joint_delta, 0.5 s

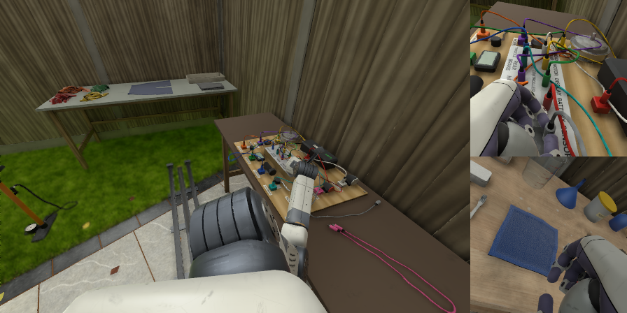R joints -46 70 68 124 79 -79 16, 391 -472 1063, 0 0 -100, 100 0 0, 6, tips 18 32 106, 18 62 108, 7 44 74, -10 40 66, -22 39 59. L joints 26 10 59 86 -31 -51 74, 445 742 863, 62 36 -69, 49 -87 -2, 2, tips 19 -35 106, 19 -58 108, 7 -45 63, -10 -43 56, -22 -42 51. Torso joints 703. Base. Head 85 36. Camera 56 85 1431, 7 81 -59, 100 -9 0

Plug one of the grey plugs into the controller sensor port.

R500505499503499499507501t500500500i500500500m500500500r500500500l500500500 L538480515461378519588498t502472479i506526478m500500500r500500500l500500500 B500500500
